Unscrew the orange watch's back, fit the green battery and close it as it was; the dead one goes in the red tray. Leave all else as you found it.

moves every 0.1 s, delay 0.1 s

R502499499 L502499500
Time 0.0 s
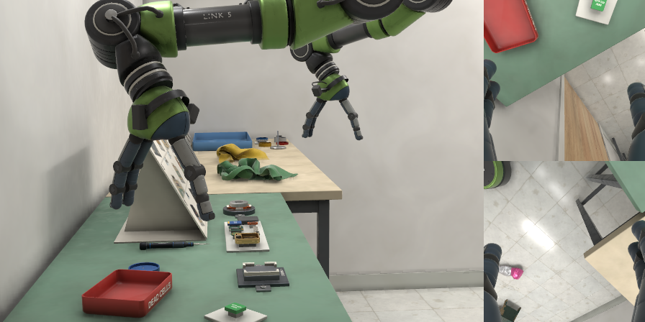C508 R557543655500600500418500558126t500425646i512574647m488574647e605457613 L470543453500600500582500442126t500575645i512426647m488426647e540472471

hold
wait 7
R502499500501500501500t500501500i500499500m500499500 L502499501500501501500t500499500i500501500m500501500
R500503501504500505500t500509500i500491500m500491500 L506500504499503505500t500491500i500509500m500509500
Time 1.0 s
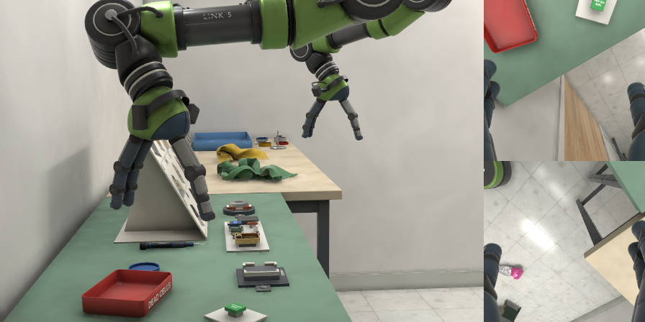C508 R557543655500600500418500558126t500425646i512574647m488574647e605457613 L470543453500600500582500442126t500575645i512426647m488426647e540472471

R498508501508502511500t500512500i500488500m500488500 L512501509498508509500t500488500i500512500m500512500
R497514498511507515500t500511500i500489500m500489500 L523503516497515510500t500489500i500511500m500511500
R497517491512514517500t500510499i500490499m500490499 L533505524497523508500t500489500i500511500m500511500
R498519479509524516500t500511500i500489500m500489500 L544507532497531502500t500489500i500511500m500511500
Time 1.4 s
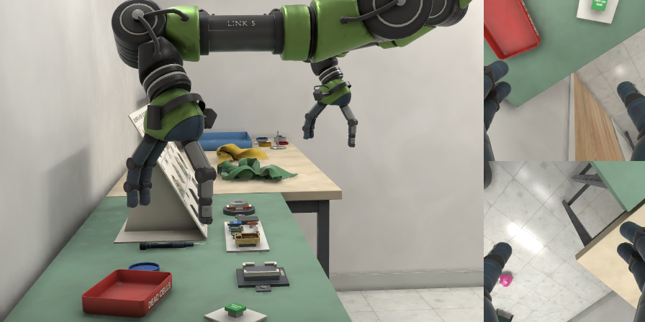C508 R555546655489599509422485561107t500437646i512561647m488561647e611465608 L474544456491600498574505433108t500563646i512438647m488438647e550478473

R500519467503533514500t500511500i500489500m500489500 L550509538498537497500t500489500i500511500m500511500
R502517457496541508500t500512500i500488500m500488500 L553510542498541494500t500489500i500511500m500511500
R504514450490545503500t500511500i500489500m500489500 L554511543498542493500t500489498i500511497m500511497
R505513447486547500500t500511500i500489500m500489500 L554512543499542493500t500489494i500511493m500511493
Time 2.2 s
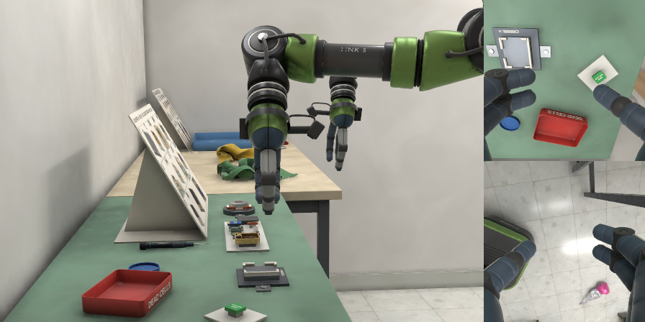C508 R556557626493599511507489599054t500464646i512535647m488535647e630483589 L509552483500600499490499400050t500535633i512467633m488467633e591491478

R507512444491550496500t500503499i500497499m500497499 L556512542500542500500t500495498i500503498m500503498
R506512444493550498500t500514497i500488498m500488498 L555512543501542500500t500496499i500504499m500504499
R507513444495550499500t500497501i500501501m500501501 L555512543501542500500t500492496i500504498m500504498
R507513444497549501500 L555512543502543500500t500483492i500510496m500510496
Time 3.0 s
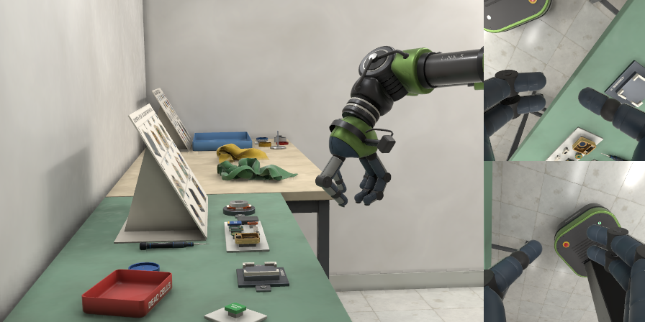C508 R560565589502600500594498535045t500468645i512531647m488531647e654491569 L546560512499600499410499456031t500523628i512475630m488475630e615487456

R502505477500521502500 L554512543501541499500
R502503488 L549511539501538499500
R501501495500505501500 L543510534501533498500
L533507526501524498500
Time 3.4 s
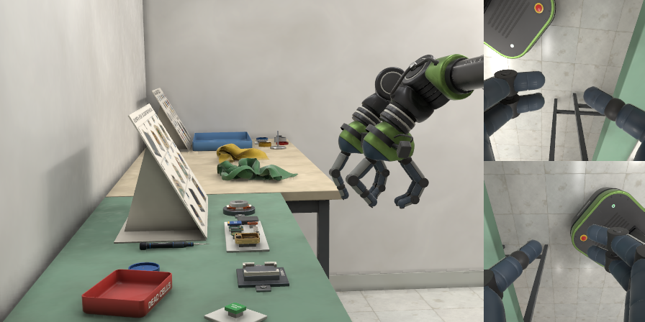C508 R561567581500600500599500512045t500468645i512531647m488531647e660491567 L564563526498600499400498502034t500526629i512475631m488475631e608486447

L523505518502516499500
L513503510501509499500
L507501504
hold
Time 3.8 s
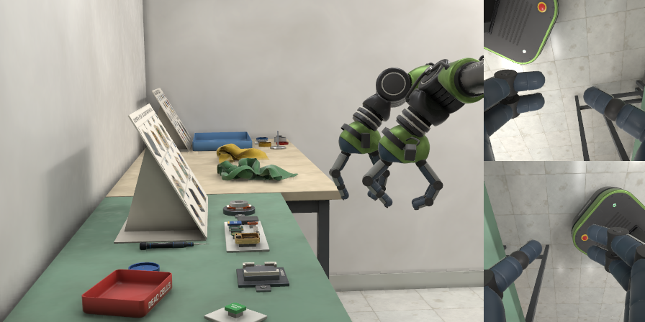C508 R561567581500600500599500511045t500468645i512531647m488531647e661491567 L571565532499600499402499521034t500526629i512475631m488475631e603486447

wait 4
R501499499
R502499499
hold
hold
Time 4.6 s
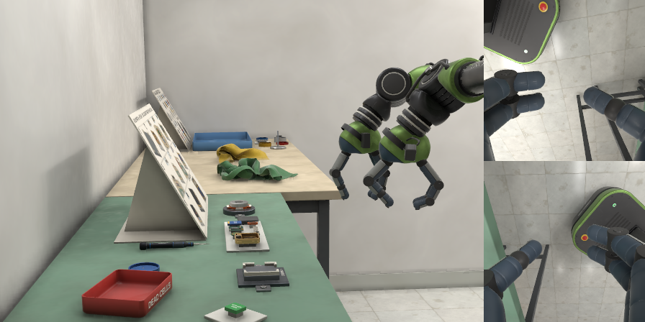C508 R561567581500600500599500511045t500468645i512531647m488531647e661491567 L571565532500600500402500521034t500526629i512475631m488475631e603486447

hold
hold
B505497503
B514492507
B524487512
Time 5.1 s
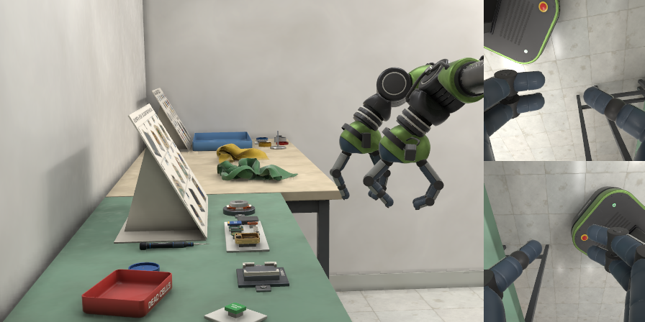C508 R561567581500600500599500512045t500468645i512531647m488531647e661491567 L571565532500600500402500521034t500526629i512475631m488475631e603486447

B533482517
B542478521
L498501504 B549474524
B554471527
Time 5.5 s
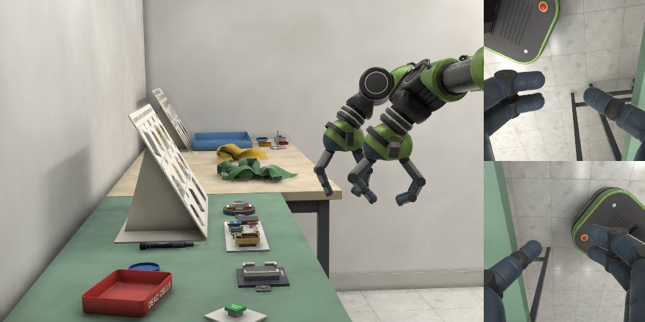C508 R551567590499600501599501516045t500468645i512531647m488531647e651491581 L564565542500600500401500517034t500526629i512475631m488475631e599486459

B558469530
B560469531
B560469530
B558469529
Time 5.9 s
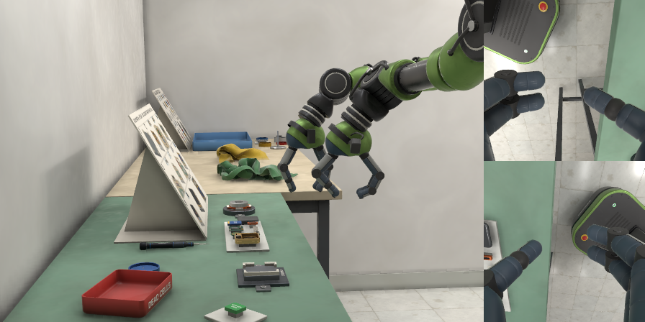C508 R531567606499600500597501525045t500468645i512531647m488531647e632491606 L548565560500600500400500508034t500526629i512475631m488475631e591486479

B555471528
B550474526
R502499499500500500500 B544477522
B535480518
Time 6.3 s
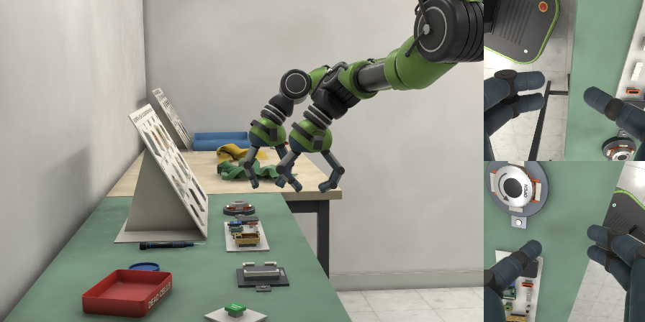C508 R511567620500600500594500533045t500468645i512531647m488531647e612491628 L531565575500600499400500500034t500526629i512475631m488475631e581486498

R502498498 B526485514
B517491509
R502498497
hold
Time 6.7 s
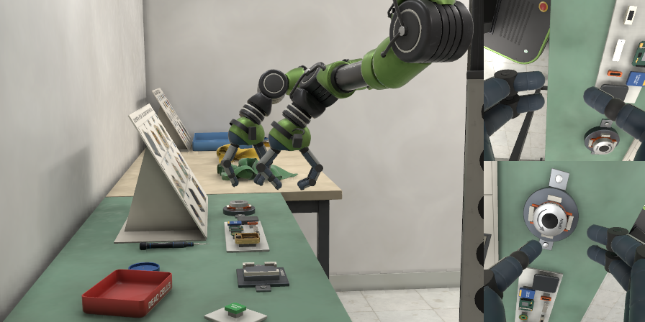C508 R500567627500600500593500537045t500468645i512531647m488531647e601491639 L523565583500600499400500495034t500526629i512475631m488475631e575486507

hold
hold
hold
hold
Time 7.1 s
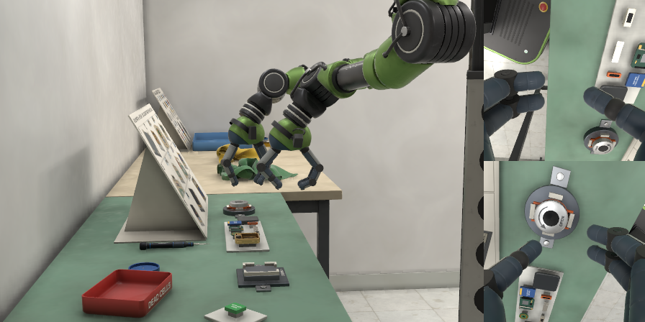C508 R501567626500600500593500537045t500468645i512531647m488531647e600491639 L523565581500600500400500495034t500526629i512475631m488475631e575486507

hold
hold
hold
hold
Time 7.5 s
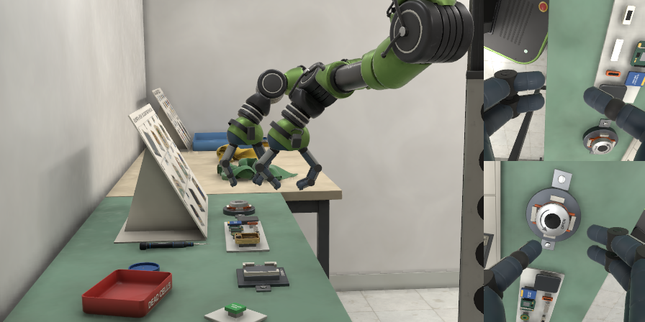C508 R500567627500600500593500537045t500468645i512531647m488531647e600491639 L523565582500600500400500495034t500526629i512475631m488475631e575486508

R498503500
R495508501
R490516503
R489522503
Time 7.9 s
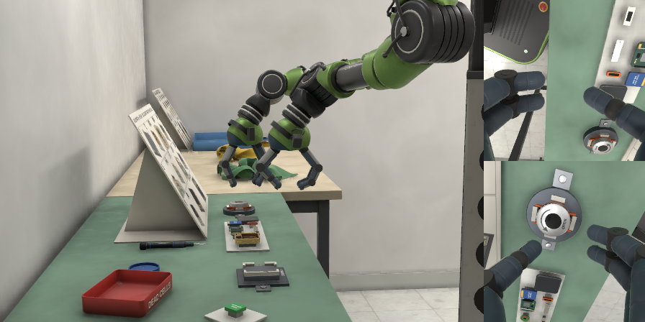C508 R499568627500600500593500537045t500468645i512531647m488531647e599491639 L523565582500600500400500495034t500526629i512475631m488475631e575486508

R490524502
R495521501
R498515500
R500509500
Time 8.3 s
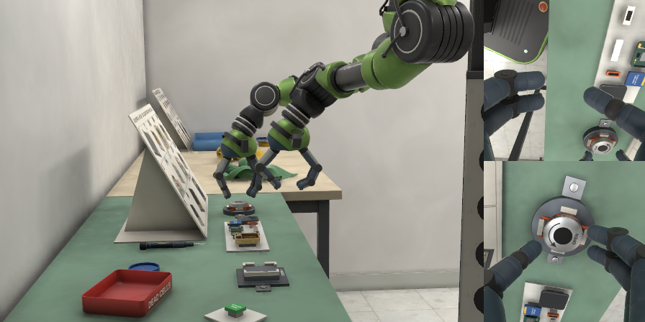C508 R496576627500600500593500537045t500468645i512531647m488531647e593491638 L523565582500600500400500495034t500526629i512475631m488475631e575486508

hold
hold
hold
Rt500504500i500496500m500496500
Rt500505500i500495500m500495500
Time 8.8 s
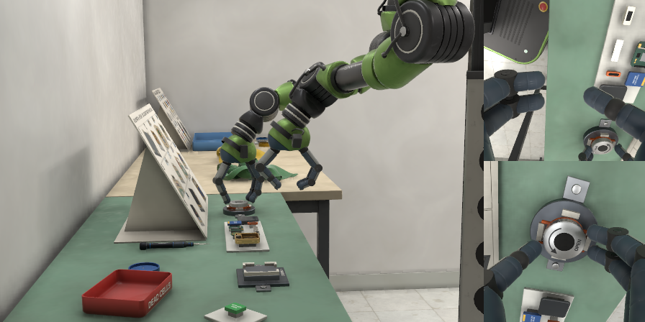C508 R495578627500600500593500537045t500468645i512531647m488531647e592491638 L523565582500600500400500495034t500526629i512475631m488475631e575486508

Ri500495500m500495500
Rt500505500i500495500m500495500
Rt500505500i500495500m500495500
Ri500495500m500495500
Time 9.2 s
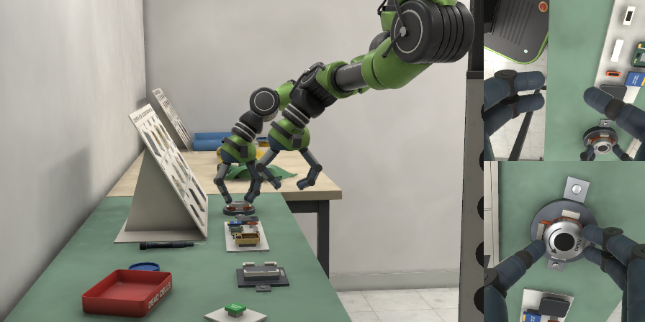C508 R495578627500600500593500537035t500473645i512526647m488526647e592491638 L523565582500600500400500495034t500526629i512475631m488475631e575486508

Rt500505500i500495500m500495500
Rt500505500i500494500m500495500
Rt500505500i500494500m500494500
Rt500505500i500498499m500499499
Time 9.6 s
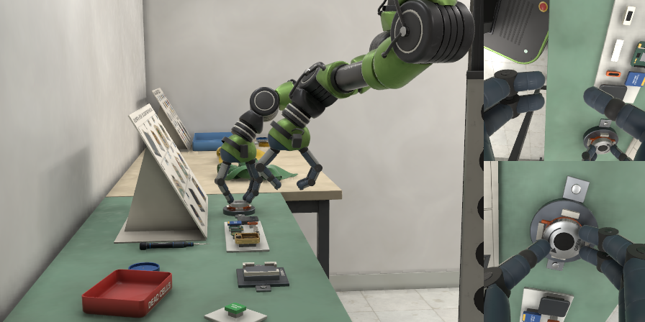C508 R495578627500600500593500537027t500478646i512522647m488522647e592491638 L523565582500600500400500495034t500526629i512475631m488475631e575486508

Rt500501500i500497499m500497499
Rt500510497i500491497m500491497
Rt500517493i500484495m500484495
Rt500523489i500479492m500480492
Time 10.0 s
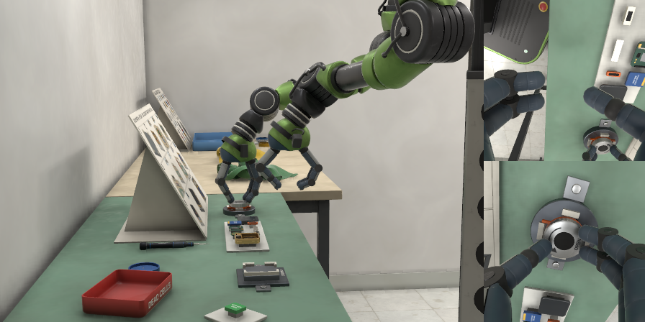C508 R495578627500600500593500537026t500479646i512522647m488522647e592491638 L523565582500600500400500495034t500526629i512475631m488475631e575486508

hold
R501501501
hold
Rt500523490
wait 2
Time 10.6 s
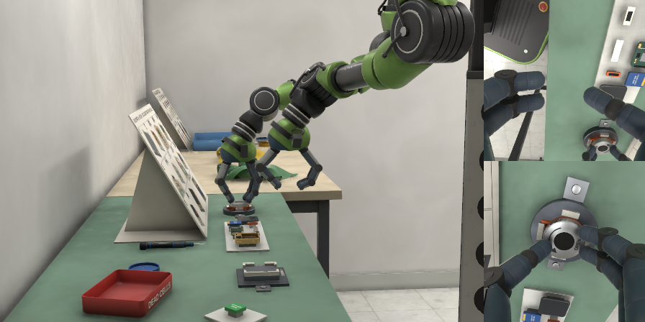C508 R495578627500600500593500537026t500479645i512522647m488522647e592491638 L523565582500600500400500495034t500526629i512475631m488475631e575486508

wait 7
R501502500
hold
hold
hold
hold
hold
R501502501500499500500
R501502501500497500500
R501502501500494500500
R501502501500491500500
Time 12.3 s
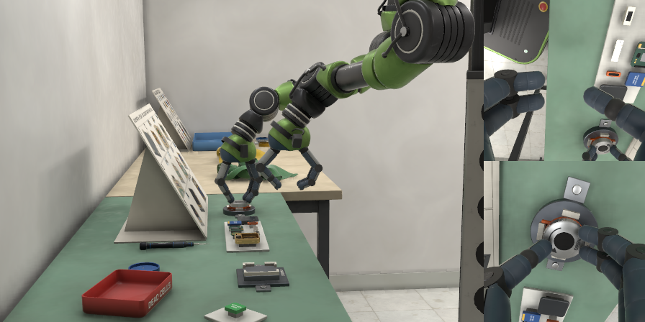C508 R495578627500600500592500538026t500479645i512522647m488522647e592491638 L523565582500600500400500495034t500526629i512475631m488475631e575486508

R501502501500487500500
R501502501500483500500
R501502501500479500500
R501502501500475500500
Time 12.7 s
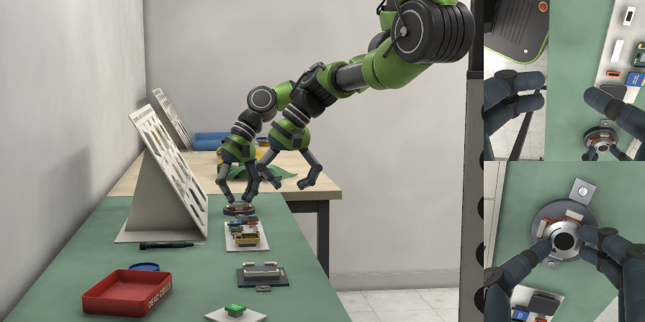C508 R495578627500600500586500551026t500479645i512522647m488522647e591491639 L523565582500600500400500495034t500526629i512475631m488475631e575486508

R501502501500472500500
R501502501500470500500
R501502501500471500500
R501502500500473500500
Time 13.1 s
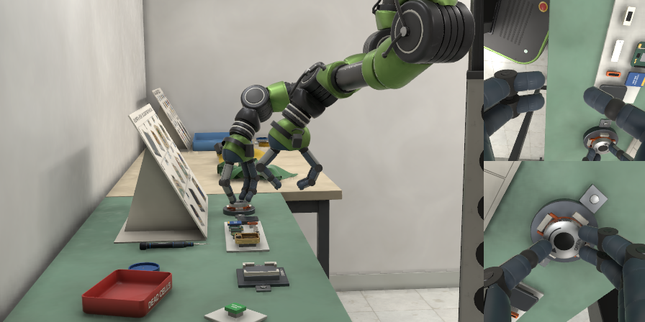C508 R495578627500600500566500575026t500479645i512522647m488522647e588490639 L523565582500600500400500495034t500526629i512475631m488475631e575486508

R501502500500480500500
R501502500500486500500
R501502500500492500500
hold
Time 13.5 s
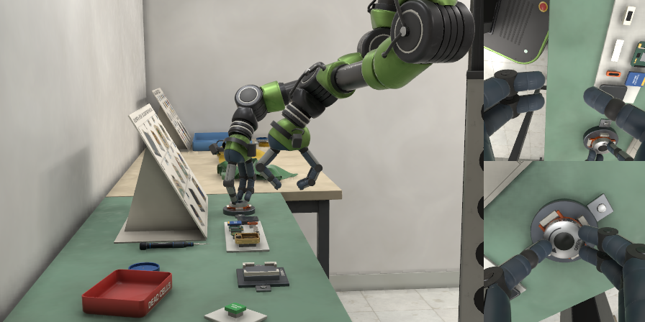C508 R495578627500600500547500588026t500479645i512522647m488522647e584490640 L523565582500600500400500495034t500526629i512475631m488475631e575486508

hold
hold
R501502501500494500500t500521491i500481493m500481493
R501502501500487500500t500518493i500484494m500484494
R501502501500475500500t500515494i500485495m500486495
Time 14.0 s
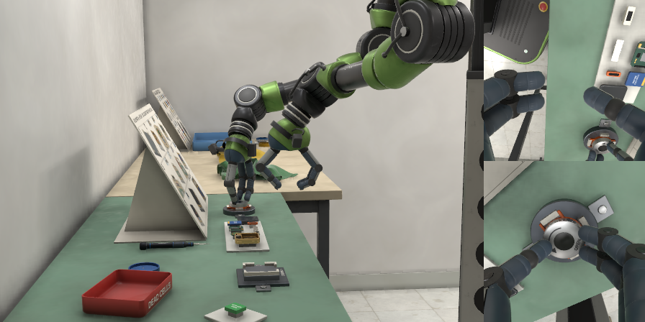C508 R495578628500600500544500590026t500479645i512522647m488522647e583490640 L523565582500600500400500495034t500526629i512475631m488475631e575486508

R501502501501463500500t500514495i500487496m500487496
R501502501501450500500t500513496i500488497m500488497
R501502501501441500500t500512497i500489497m500489497
R501502501500436499500t500511497
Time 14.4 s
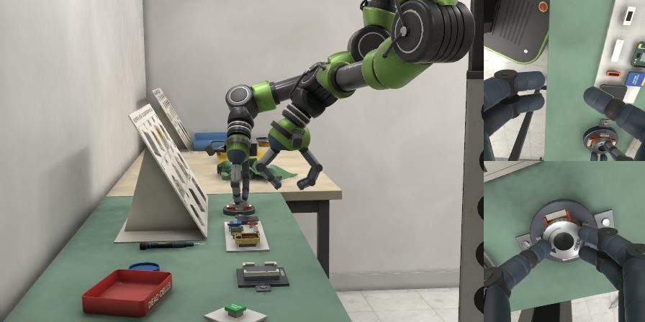C508 R495578628499600501508500600026t500478645i512522647m488522647e576488640 L523565582500600500400500495034t500526629i512475631m488475631e575486508

R501502500500434499500i500490497m500490497
R501502500500433499500
R501502500500433499500t500511497m500491497
R501502500501433499500t500510497
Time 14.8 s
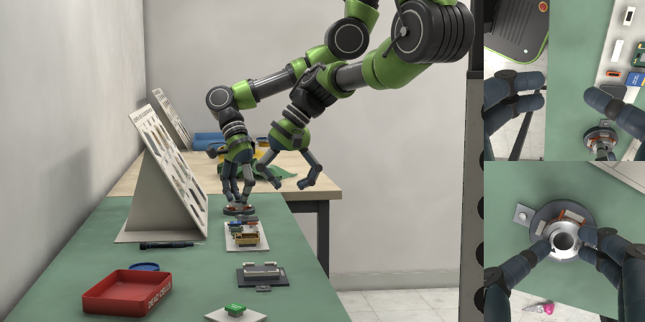C508 R495578628499600500438499578026t500478645i512522647m488521647e561483640 L523565582500600500400500495034t500526629i512475631m488475631e575486508

R501502500501433499500
R501502500501433500500
R501502500500433500500i500491497
R501502500501433500500
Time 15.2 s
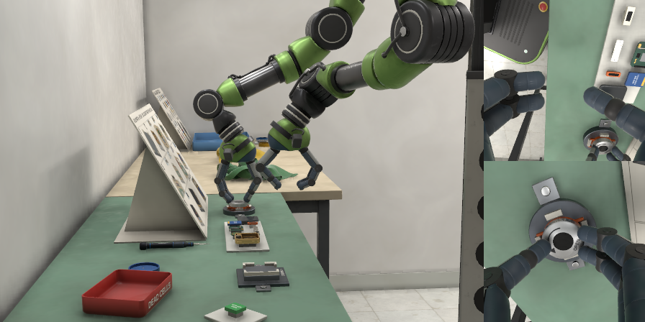C508 R495578628499600500401500512026t500478645i512521647m488521647e551477635 L523565582500600500400500495034t500526629i512475631m488475631e575486508

R501502500501433500500
R502502500501433500500
R502502500501433500500
R502502500501433500500
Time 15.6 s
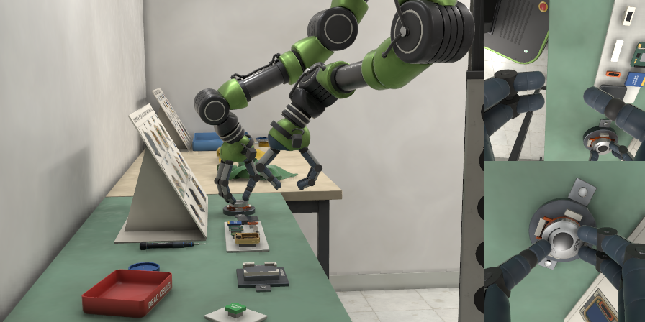C508 R495578628500600500421500439026t500478645i512521647m488521647e554479630 L523565582500600500400500495034t500526629i512475631m488475631e575486508

R502502500500433500500
R502502500500433500500
R502502500500433501500
R502502500500433501500
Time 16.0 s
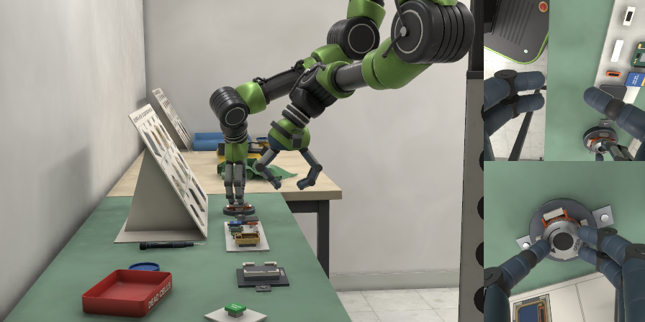C508 R495578627501600499486500401026t500478645i512521647m488521647e567485630 L523565582500600500400500495034t500526629i512475631m488475631e575486508

R502502500500433501500
R502502500500433501500
R502502501500434501500
R502502501500439501500
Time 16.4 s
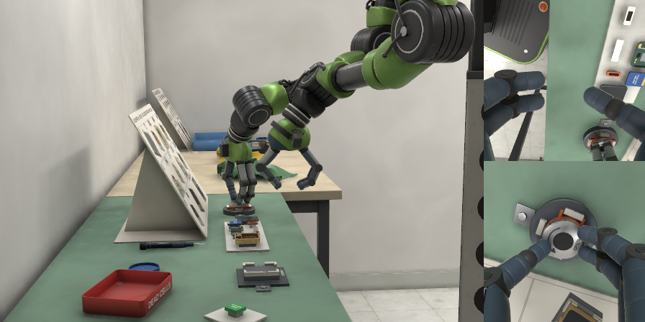C508 R495578627501600500560499420026t500478645i512521647m488521647e582489634 L523565582500600500400500495034t500526629i512475631m488475631e575486508

R502502501500447501500
R501502501500460501500
R501502501500472501500
R500502501500484501500
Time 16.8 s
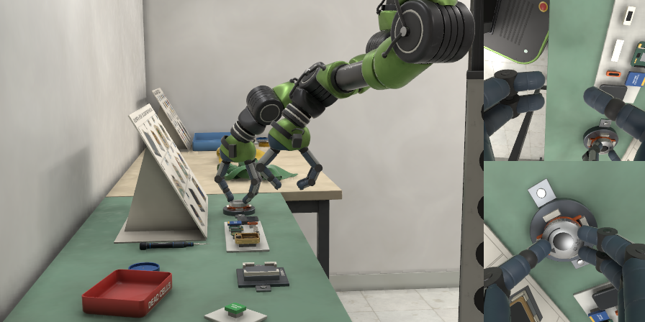C508 R495578627500600500596500471026t500478645i512522647m488521647e591491637 L523565582500600500400500495034t500526629i512475631m488475631e575486508

hold
hold
hold
hold
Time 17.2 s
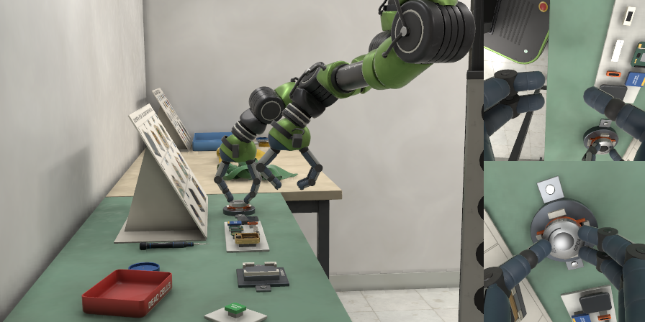C508 R495578627500600500599500485026t500478645i512522647m488522647e592491637 L523565582500600500400500495034t500526629i512475631m488475631e575486508

R500500500
hold
hold
hold
R501500500
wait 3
Rm500491498
Rt500504499i500496499m500496499
Rt500495500i500504499m500504499
Rt500490500i500509499m500509499
Rt500489501i500510500m500510500
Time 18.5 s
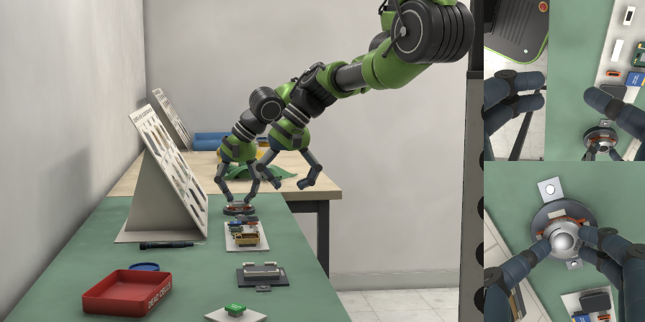C508 R495578627500600500599500485027t500478645i512522647m488522647e592491637 L523565582500600500400500495034t500526629i512475631m488475631e575486508

Ri500507500
Rt500497500m500503500
hold
R501499500
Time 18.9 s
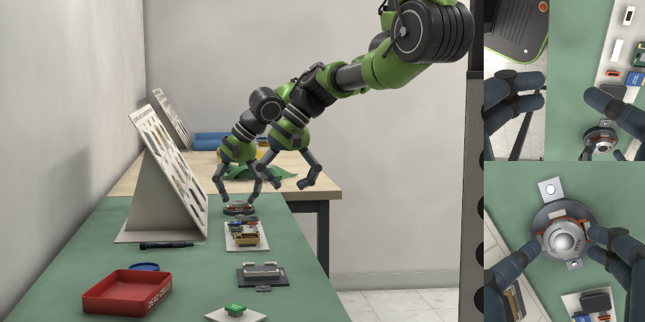C508 R495578627500600500599500485046t500468645i512531646m488531646e592491637 L523565582500600500400500495034t500526629i512475631m488475631e575486508

hold
R501499500500501500500
R501501500500503500500
R501501500500508500500
R501501500500518500500
R501501500500530500500
